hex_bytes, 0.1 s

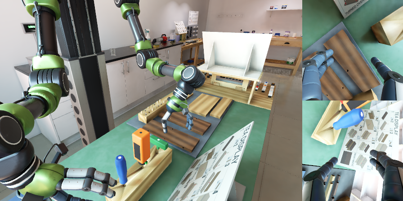R -127 355 217, 78 62 10, 63 -78 -8, 79, tips 0 -46 148, 12 50 149, -12 50 149. L 111 436 572, 6 99 -9, -97 4 -22, 92, tips 0 55 146, 12 -55 147, -12 -55 147. Base. Camera 534, -1 46 89, 100 1 0

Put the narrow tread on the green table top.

9197AA81973482988D2098008008008008008008008008007B482F8097FF7DB728365800800800800800800800800800800800800
